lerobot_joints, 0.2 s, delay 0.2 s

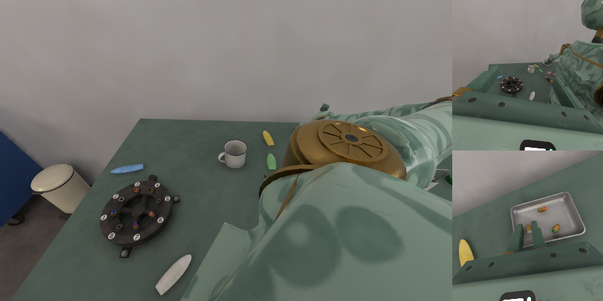R joints 97 131 -126 94 36 -36 -85, 93 -794 37, 20 -68 -71, -96 -27 -1, 17. L joints 20 48 30 129 -72 94 -63, 313 240 408, 10 -99 -7, -99 -10 -12, 110. Torso joints 340. Base. Head -61 44. Camera 105 -72 530, 35 -63 -69, -87 -48 0
{"right_j1.pos": 97.1, "right_j2.pos": 130.8, "right_j3.pos": -125.5, "right_j4.pos": 94.4, "right_j5.pos": 36.0, "right_j6.pos": -35.5, "right_j7.pos": -84.9, "right_grip.pos": 16, "left_j1.pos": 20.3, "left_j2.pos": 47.9, "left_j3.pos": 30.0, "left_j4.pos": 128.8, "left_j5.pos": -71.9, "left_j6.pos": 94.1, "left_j7.pos": -63.4, "left_grip.pos": 100, "t1.pos": 340.2, "forward.pos": 0.0, "left.pos": 0.0, "turn_left.pos": 0.0, "pan.pos": -61.0, "tilt.pos": 44.0}

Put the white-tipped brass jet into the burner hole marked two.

{"right_j1.pos": 100.6, "right_j2.pos": 129.7, "right_j3.pos": -129.4, "right_j4.pos": 91.7, "right_j5.pos": 33.1, "right_j6.pos": -34.6, "right_j7.pos": -83.5, "right_grip.pos": 16, "left_j1.pos": 20.3, "left_j2.pos": 48.0, "left_j3.pos": 29.9, "left_j4.pos": 128.8, "left_j5.pos": -71.9, "left_j6.pos": 94.1, "left_j7.pos": -63.3, "left_grip.pos": 100, "t1.pos": 340.1, "forward.pos": 0.0, "left.pos": 0.0, "turn_left.pos": 0.0, "pan.pos": -61.0, "tilt.pos": 44.0}
